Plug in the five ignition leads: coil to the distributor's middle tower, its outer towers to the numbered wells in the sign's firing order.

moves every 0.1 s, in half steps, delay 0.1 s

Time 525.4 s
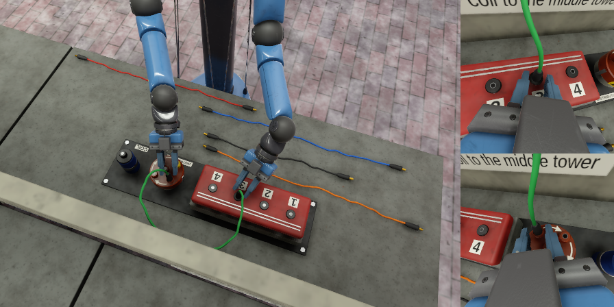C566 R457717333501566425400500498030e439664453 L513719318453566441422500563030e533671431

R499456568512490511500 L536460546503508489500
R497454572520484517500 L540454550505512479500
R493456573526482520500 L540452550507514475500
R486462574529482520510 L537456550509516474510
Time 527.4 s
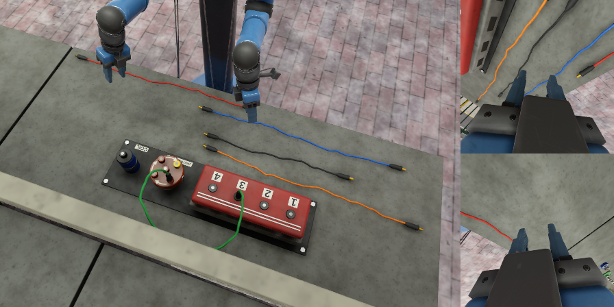C566 R402713422474596491431475432040e427680501 L522713383517596477488525596040e529680470

R426528582523486517500 L488530559509518471500
R428530581524486518500 L490532558509516471500
R428534581523484520500 L488534556509516474500
R428536578523482520500 L490536555509516474500
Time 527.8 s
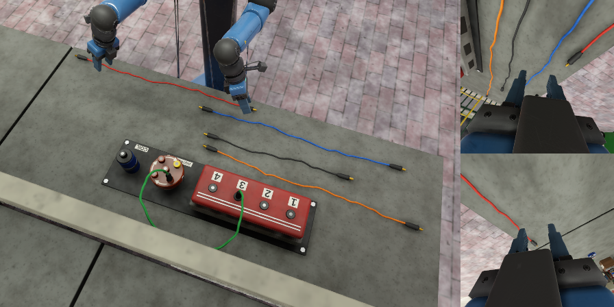C566 R386719440463593504442481421040e429680512 L520720396535592479506520598040e533680479

R431536578524484518500 L490538555509516474500
R432538577524484518500 L490540552509516474500
R431544576526482520500 L490542549509516474500
R434544573523484520500 L490542546509514474500
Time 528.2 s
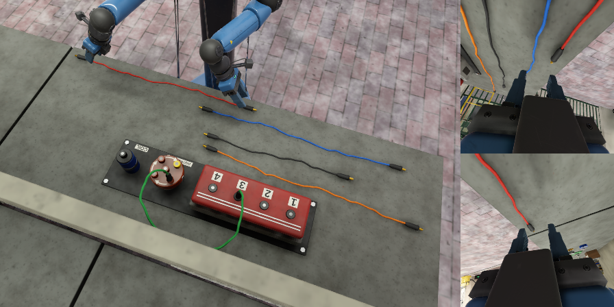C566 R371728458450585515455489411040e434679520 L518729408551584479522511597040e538679482

R443540562520486517500 L491536538507512478500
R455536549518488514500 L494528529507510483500
R468526534512490511500 L496520520505506490500
R480516520507494507500 L497512511502504493500
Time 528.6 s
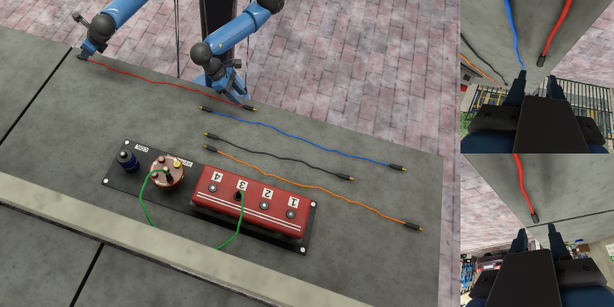C566 R360736470439576521465498406040e440677523 L516736416562576478532502595040e540679481

R492506509504498504500 L500506506
hold
R500500500
hold
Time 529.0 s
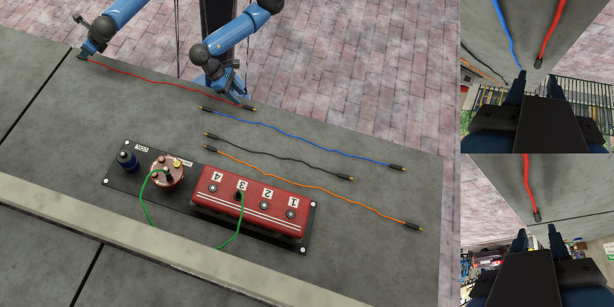C566 R358737472437574522467500406040e441677523 L516738417563574477533501594040e540679480

hold
hold
R499500499
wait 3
R493504501501500501500 L504504499
